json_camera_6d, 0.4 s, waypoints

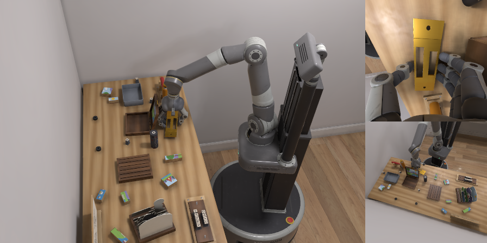R -57 -3 1991, -7 71 70, -100 -7 -3, 58, tips 0 -42 176, 30 39 178, 0 39 178, -30 39 178. Base. Camera 1433, 1 -71 -71
{"arm": {"position": [-0.057, -0.003, 1.991], "rotation": [-0.027, 0.702, -0.711, -0.997, -0.065, -0.027], "gripper": 0.058, "thumb": [0.000, -0.042, 0.176], "index": [0.030, 0.039, 0.178], "middle": [0.000, 0.039, 0.178], "ring": [-0.030, 0.039, 0.178]}, "base": [0.000, 0.000, 0.000]}

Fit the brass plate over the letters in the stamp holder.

{"arm": {"position": [-0.057, -0.005, 1.989], "rotation": [-0.026, 0.708, -0.706, -0.998, -0.062, -0.025], "gripper": 0.040, "thumb": [0.000, -0.028, 0.174], "index": [0.030, 0.031, 0.177], "middle": [0.000, 0.030, 0.177], "ring": [-0.030, 0.031, 0.177]}, "base": [0.000, 0.000, -0.001]}
